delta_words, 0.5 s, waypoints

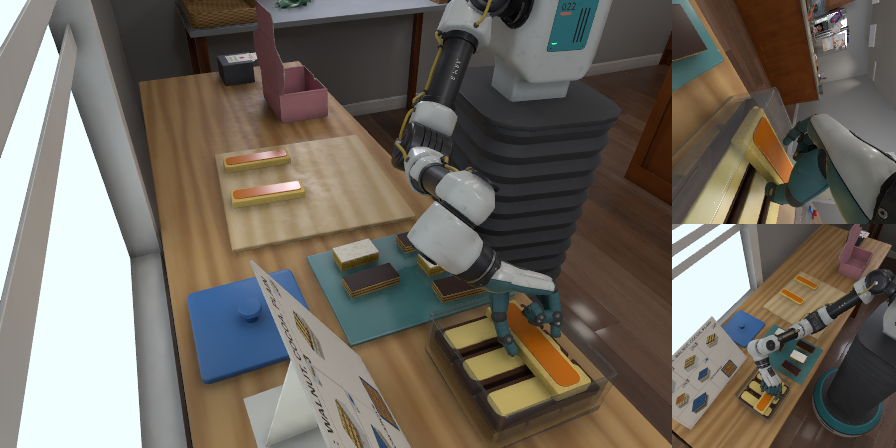R 291 570 471, 29 81 -51, 93 -11 34, 39, tips 15 9 124, 15 84 125, 6 44 74, -10 40 66, -22 40 59. Base. Camera 647, 0 60 80, 100 1 0

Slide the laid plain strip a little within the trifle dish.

R left 3 up 7 near 2 tipaway 5 tipright 12 open 1t500499500m500500500r500500500l501499501 B500500500
